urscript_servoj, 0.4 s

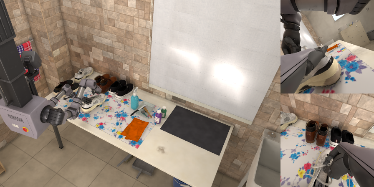R joints 43 -14 74 -10 -89 33, 668 -132 886, -8 35 -93, 91 -36 -21, 0, tips 15 43 122, 21 51 123, 5 45 63, -12 43 55, -28 40 50. L joints 38 -14 60 55 -92 -74, 550 -62 788, -14 -48 -87, -3 88 -48, 30, tips 56 -103 74, 30 -143 97, 5 -153 102, -20 -145 98, -44 -122 85. Torso joints 370. Base. Camera -801 -1124 2333, 73 25 -64, 35 -94 2
servoj([0.7499, -0.2470, 1.2993, -0.1783, -1.5483, 0.5844]) # right
rq_move(255) # right
set_thumb([0.015, 0.043, 0.122]) # right
set_index([0.021, 0.051, 0.123]) # right
set_middle([0.005, 0.045, 0.063]) # right
set_ring([-0.012, 0.043, 0.055]) # right
set_little([-0.028, 0.040, 0.050]) # right
servoj([0.6571, -0.2380, 1.0468, 0.9662, -1.6109, -1.2835]) # left
rq_move(176) # left
set_thumb([0.056, -0.103, 0.074]) # left
set_index([0.030, -0.143, 0.097]) # left
set_middle([0.005, -0.153, 0.102]) # left
set_ring([-0.020, -0.145, 0.098]) # left
set_little([-0.044, -0.122, 0.085]) # left
set_torso([0.370])
set_base([0.000, 0.000, 0.0000])

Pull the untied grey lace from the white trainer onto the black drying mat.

servoj([0.7447, -0.2505, 1.3069, -0.1812, -1.5526, 0.5845]) # right
set_thumb([0.016, 0.048, 0.120]) # right
set_index([0.021, 0.045, 0.120]) # right
set_ring([-0.012, 0.042, 0.056]) # right
set_little([-0.027, 0.040, 0.051]) # right
servoj([0.6487, -0.2416, 1.0353, 0.9164, -1.6140, -1.2590]) # left
rq_move(215) # left
set_thumb([0.055, -0.104, 0.074]) # left
set_index([0.026, -0.135, 0.105]) # left
set_middle([0.005, -0.153, 0.103]) # left
set_ring([-0.016, -0.133, 0.109]) # left
set_little([-0.042, -0.119, 0.089]) # left
set_torso([0.369])
